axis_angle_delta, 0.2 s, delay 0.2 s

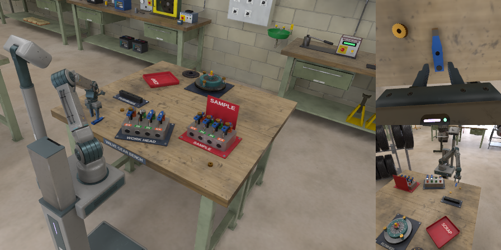R 431 381 1016, 0 -1 -100, 1 -100 1, 41. Base. Camera -642 -957 2050, 73 41 -55, 53 -85 6

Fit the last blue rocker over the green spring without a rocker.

position: -0.1 0.0 -2.3; rotation: 0.05 0.03 1.00 1.0
